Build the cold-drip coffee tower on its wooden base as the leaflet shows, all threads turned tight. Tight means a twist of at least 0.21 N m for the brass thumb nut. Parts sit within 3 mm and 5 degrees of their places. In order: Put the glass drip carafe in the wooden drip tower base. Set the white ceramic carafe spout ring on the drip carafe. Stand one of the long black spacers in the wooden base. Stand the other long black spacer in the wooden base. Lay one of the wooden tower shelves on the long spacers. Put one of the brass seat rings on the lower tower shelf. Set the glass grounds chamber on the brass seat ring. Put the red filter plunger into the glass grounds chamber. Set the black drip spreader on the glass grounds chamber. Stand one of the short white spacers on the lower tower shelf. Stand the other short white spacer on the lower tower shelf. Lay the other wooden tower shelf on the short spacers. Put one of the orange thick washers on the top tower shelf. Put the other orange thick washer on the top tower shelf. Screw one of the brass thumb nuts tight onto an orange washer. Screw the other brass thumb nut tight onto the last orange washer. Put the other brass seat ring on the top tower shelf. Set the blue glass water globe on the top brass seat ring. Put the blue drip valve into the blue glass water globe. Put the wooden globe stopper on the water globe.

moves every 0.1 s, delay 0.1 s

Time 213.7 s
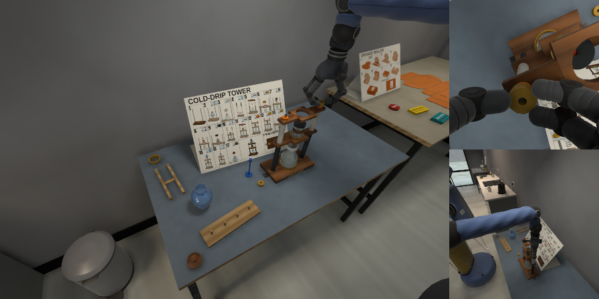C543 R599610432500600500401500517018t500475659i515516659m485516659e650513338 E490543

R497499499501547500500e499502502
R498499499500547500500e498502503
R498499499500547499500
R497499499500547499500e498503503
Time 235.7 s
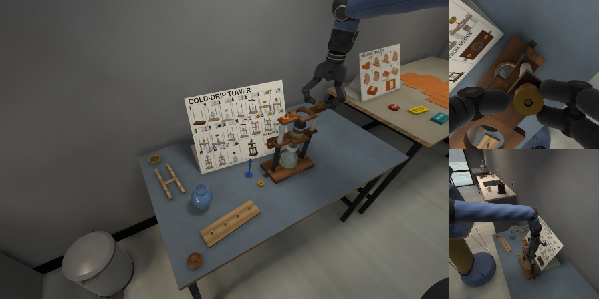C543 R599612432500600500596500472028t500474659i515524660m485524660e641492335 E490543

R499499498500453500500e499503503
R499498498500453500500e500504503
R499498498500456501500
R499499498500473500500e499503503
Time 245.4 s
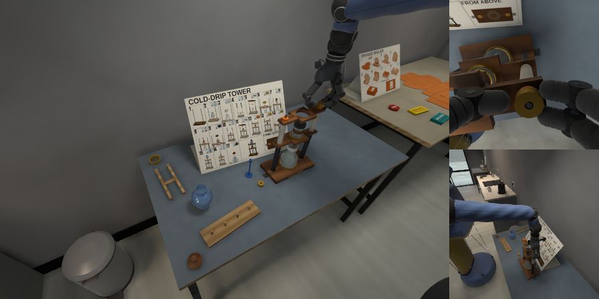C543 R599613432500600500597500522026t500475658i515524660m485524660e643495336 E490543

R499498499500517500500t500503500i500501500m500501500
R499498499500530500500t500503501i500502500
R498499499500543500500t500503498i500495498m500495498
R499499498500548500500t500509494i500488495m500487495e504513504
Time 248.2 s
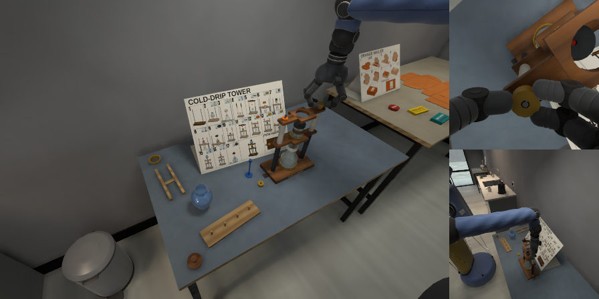C543 R600613432499600500403499525016t500479658i515517659m485517659e650510337 E490543

R497498498500515500500
R496498498500516499500e497501503
R496498498500516499500e497501503
R496498498500515500500e496497502
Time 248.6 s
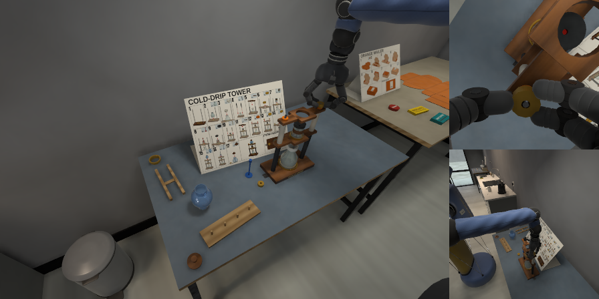C543 R600613431500600500412500548016t500479658i515517659m485518659e650511337 E490543

R496498498500515500500e495492501
R496498498500515500500e496495502
R496498498500515500500
R496498498501515499500
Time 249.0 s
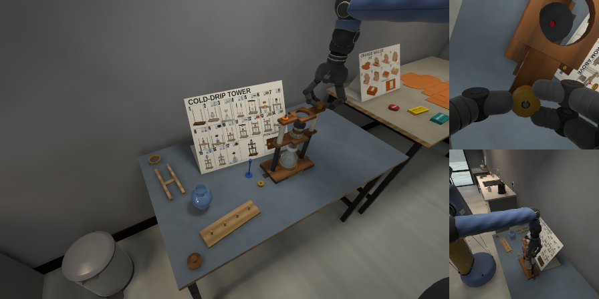C543 R600613431499600499426500567016t500479658i515517659m485518659e650509337 E490543

R496498498501515499500
R496498498500515500500m500496499
R496498499500515500500i500495497
R496498499500515499500
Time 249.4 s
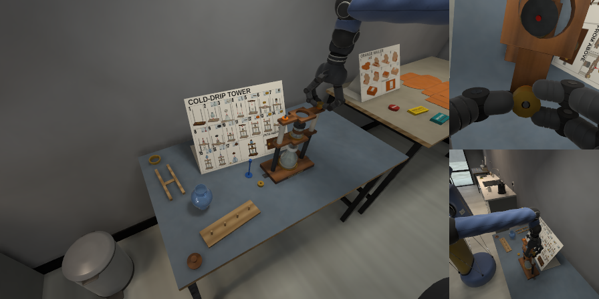C543 R599613431499600500444500583016t500479658i515517659m485518659e650511337 E490543

R496498498500516499500e498502502
R496498499500516500500e498502502
R496498499500515500500e499503502
R496498499500515500500e499504503
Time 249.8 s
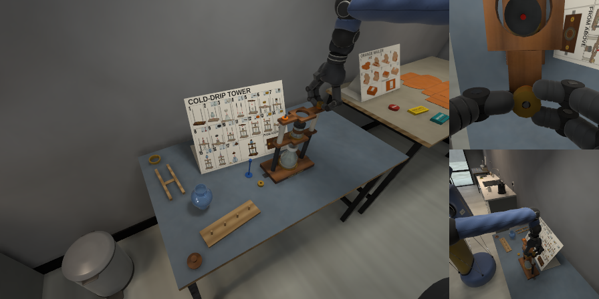C543 R599613431500600500466500594016t500479658i515518659m485518660e650511337 E490543

R496498499500515499500e496497502
R496498499500515499500e494492502
R496498499500515500500e496495502
R497498499500516500500e498501502
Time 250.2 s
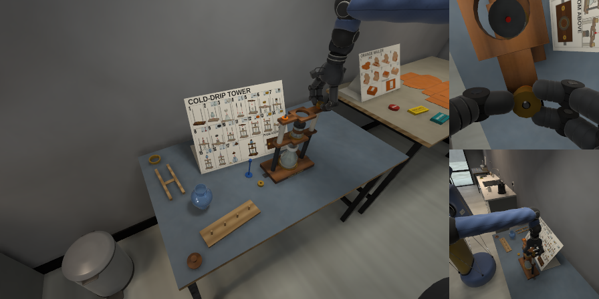C543 R599613431500600500489500599016t500479658i515518659m485519660e650509337 E490543

R497498499500516500500
R497498499500515500500
R497498499500515499500
R497498499500516499500
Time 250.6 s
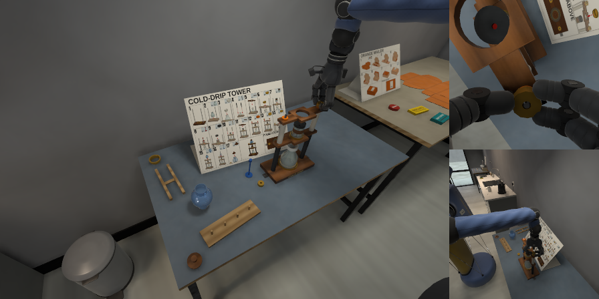C543 R599613431500600500512500599016t500480658i515518659m485519660e650510337 E490543

R497498499500516500500
R497498499500515500500e499502502
R497498499500515500500
R497498499500516500500
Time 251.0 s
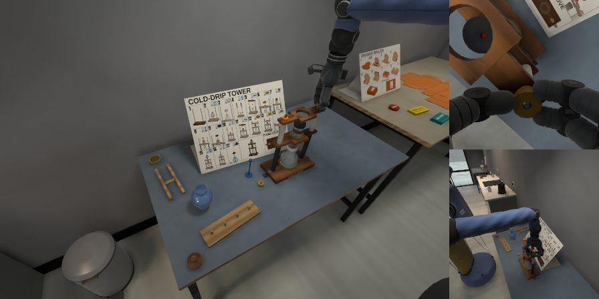C543 R599613431500600500535500594016t500480658i515518659m485520660e650511337 E490543

R498498499500515500500
R498498499500509500500t500507496i500495498m500492497
hold
hold
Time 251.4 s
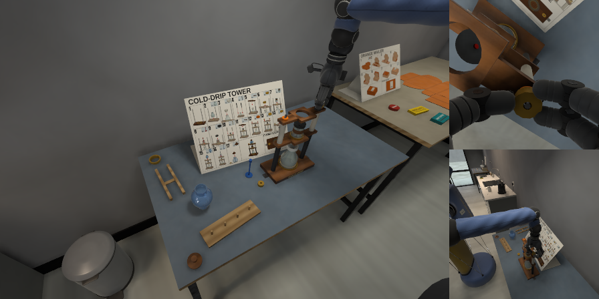C543 R599613431500600500551500586016t500480658i515518659m485521660e651512337 E490543

R498498499501498500500t500506497i500496498m500494498
R498498499501495500500t500502499i500499499m500498499
R498498499500489500500t500499500i500501500m500501500
R499499499500482500500t500498500i500502500m500502500e495496503
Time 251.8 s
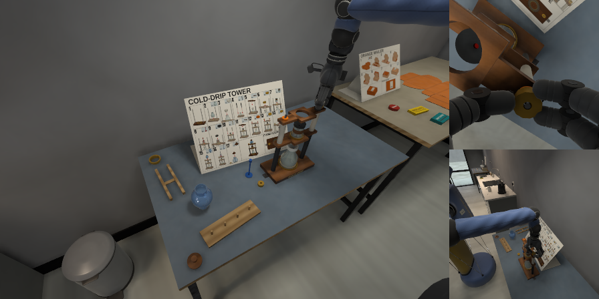C543 R599613431500600500546500589017t500480658i515518660m485521660e651512337 E490543

R499499499500469500500t500496500i500503500m500503500
R499498499500457500500t500496500i500504500m500504500
R500498499500452500500e495494502
R500498499500452500500m500501500
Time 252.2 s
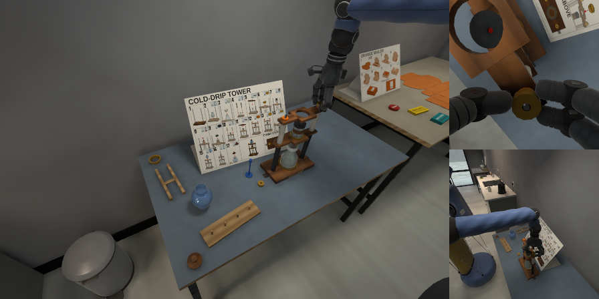C543 R599613431500600500496500600025t500476658i515522660m485525660e650508337 E490543

R500498499500452500500e495493501
R500498499500452500500
R499497499500452500500i500501500e495492501
R499498499500451500500m500499500
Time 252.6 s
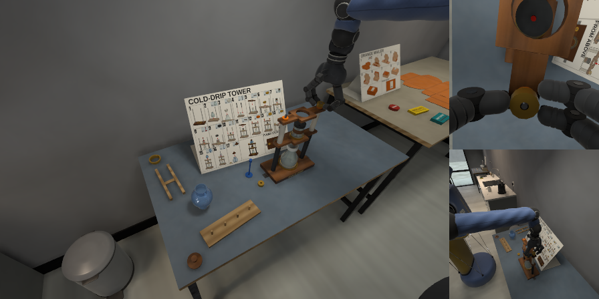C543 R599613431500600500431500572027t500474658i515523660m485525661e648504336 E490543

R500498500500451500500e494492501
R500499500500452500500
R499498499500463500500
R498498499500482500500
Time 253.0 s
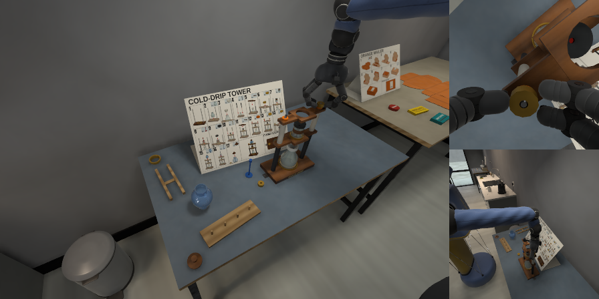C543 R600613432500600500400500509027t500474658i515524660m485525660e646501336 E490543

hold
R499498499t500501500
hold
R499498499501502500500t500500501i500495500m500495499
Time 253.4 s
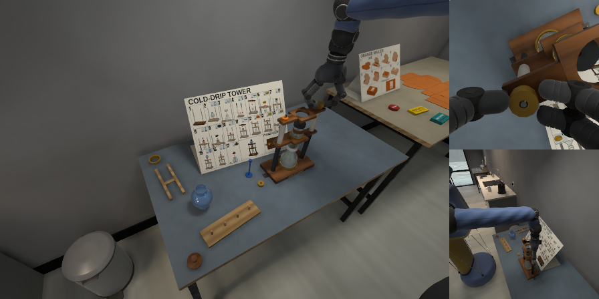C543 R599613432500600500400500500028t500474658i515524660m485525660e646501336 E490543

R499498499501505500500e499501502
R499498498500509500500m500495500
R498498498500513500500i500496500m500495500
R499499498500515500500t500505498i500498499m500498499
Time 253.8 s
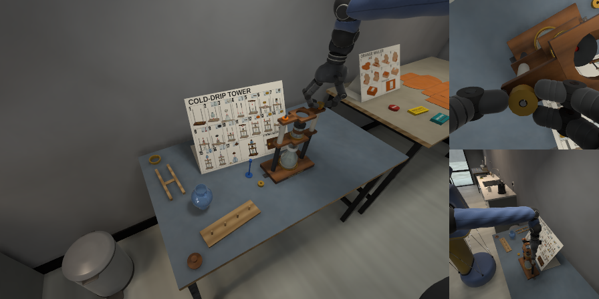C543 R599613432500600500401500513023t500473659i515519660m485519660e647501336 E490543

R499498498500516500500t500511495i500494497m500495497
R499498498500516500500t500516491i500490494m500490494
R498498498500516500500t500516491i500490494m500489494
R498497498500517500500t500516492i500489495m500489495e498503503
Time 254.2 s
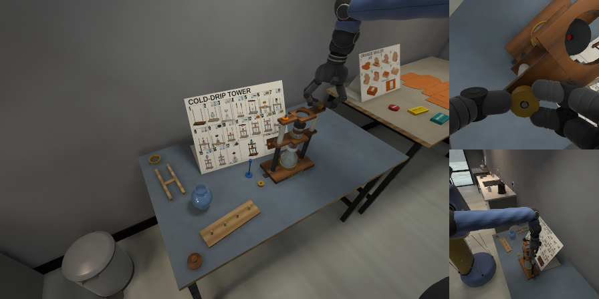C543 R599613431500600500407500536016t500478657i515516658m485517658e647503336 E490543

R497497498500517499500t500514494i500490496m500490496
R497497498500516499500t500513494
R498497499500516500500t500512494i500492497m500490496
R498498499500514500500t500511495i500494498m500491497
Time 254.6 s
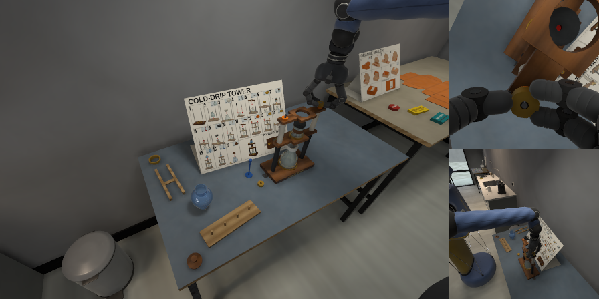C543 R599613431500600500418500558015t500478658i515515659m485517659e648504336 E490543

R498498499500510500500t500510495m500492497
R498498499500507500500t500509496i500495498m500493497
R499498499500498500500m500493497
Rt500509496
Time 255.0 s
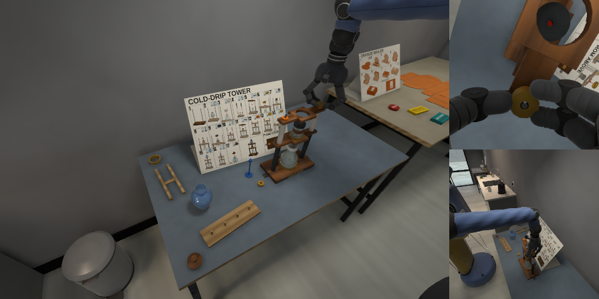C543 R599613431499600500422500563016t500478658i515515659m485517659e648505336 E490543

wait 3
Rt500505498i500497499m500496499
Rt500501500i500499500m500499500
R498499499t500499500i500501500m500501500
Rt500498500i500503500m500503500
Rt500497500i500504500m500504500
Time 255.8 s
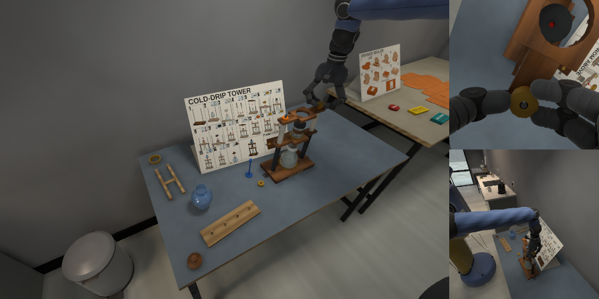C543 R599613432499600500422500562019t500475659i515516659m485519659e648505336 E490543

Rt500495499i500510500m500507500
Rt500490501i500513500m500510500
Rt500493500i500510500
Rt500498500
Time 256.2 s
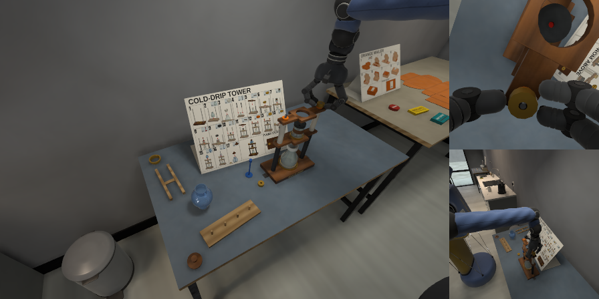C543 R599613431499600500422500562038t500467659i515528659m485528660e648505336 E490543

hold
hold
Rt500501500
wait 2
R499494499
R499486499
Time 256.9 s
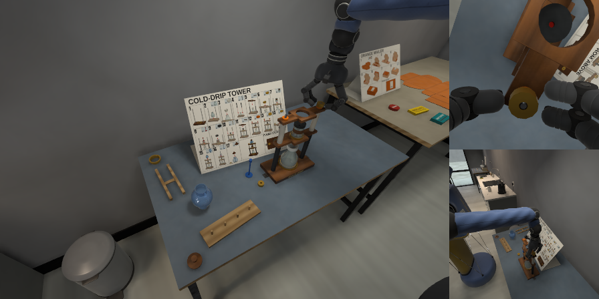C543 R599612432499600500422500562038t500468659i515529660m485530660e648505336 E490543

R498477498500496500500
R497470498500486500500e493485498
R496467497500477500500e491481497
R494466496500472499500e491481497
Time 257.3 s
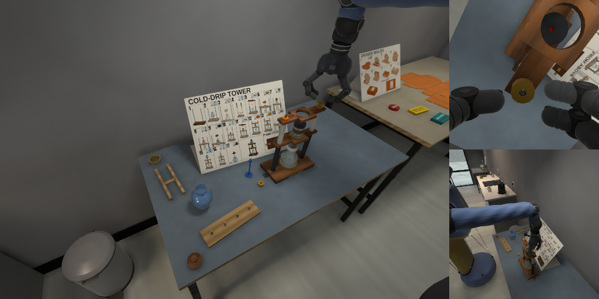C543 R599601431499600500411499546038t500468659i515529660m485530660e647498334 E490543

R491469494500469499500e491483498
R488473492500468500500e492484497
R486478490500469500500e493486497
R483483488499469500500e493488498
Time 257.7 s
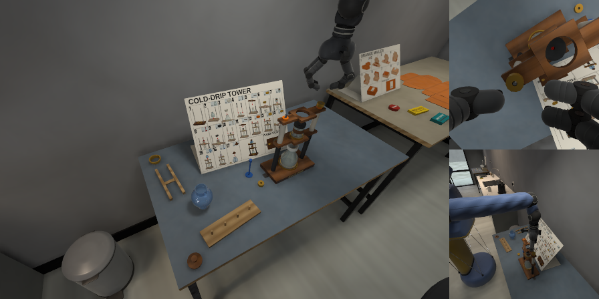C543 R594590428500600501400500500038t500468659i515529660m485530660e644490331 E490543

R480488486499469500500e493490499
R477494484500469500500e495492499
R474498482500469500500e496494499
R472503480500469500500e496496501
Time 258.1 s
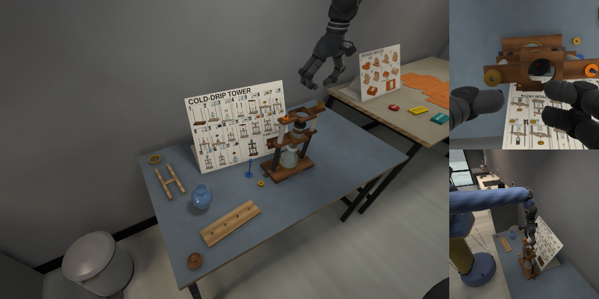C543 R585587422500600500411500454038t500468659i515529660m485530660e642485330 E490543

R470507478500470500500e496498502
R469511478499472501500e496500503
R469514478499473501500
R469516479500473501500
